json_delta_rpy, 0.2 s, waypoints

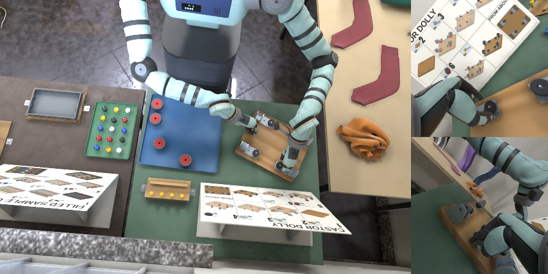R 422 245 26, 6 26 -96, 20 94 27, 0, tips 11 40 100, 20 39 104, 2 42 104. L 553 370 55, 0 0 -100, -100 -1 0, 18, tips 13 -17 105, 12 -61 105, 5 -36 62. Base. Camera 841 56 1065, -33 2 -94, -13 99 6

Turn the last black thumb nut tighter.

{"right": {"position": {"x": 1.3, "y": -2.2, "z": -12.7}, "rotation": {"roll": -0.6, "pitch": 0.2, "yaw": -0.8}, "thumb": {"thumb_x": -1.9, "thumb_y": -4.4, "thumb_z": 1.4}, "index": {"index_x": 0.4, "index_y": 1.5, "index_z": 0.8}, "middle": {"middle_x": 0.6, "middle_y": -0.4, "middle_z": 2.0}}, "left": {"position": {"x": 1.7, "y": -0.5, "z": -16.1}, "rotation": {"roll": 0.0, "pitch": 0.1, "yaw": 0.0}, "grip": 0.22, "thumb": {"thumb_x": 0.0, "thumb_y": -1.0, "thumb_z": 0.0}, "index": {"index_x": -0.1, "index_y": 0.8, "index_z": -0.5}, "middle": {"middle_x": -0.1, "middle_y": -0.3, "middle_z": -0.8}}, "base": {"forward": -0.1, "left": 0.0, "turn_left": 0.0}}
